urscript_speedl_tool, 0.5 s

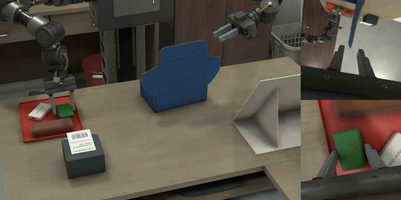R -327 1025 1495, 9 97 -24, -93 0 -36, 59. L 245 774 1591, -88 31 -37, 38 0 -92, 30. Base. Camera 1045, 0 55 83, 100 0 0

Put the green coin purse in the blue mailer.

speedl(in_tool([0.000, 0.000, 0.001, 0.00, 0.00, 0.00]), a=5) # right
rq_move(133) # right
speedl(in_tool([0.000, 0.000, 0.000, 0.00, 0.00, 0.00]), a=5) # left
rq_move(186) # left
set_base([0.000, 0.000, 0.000])
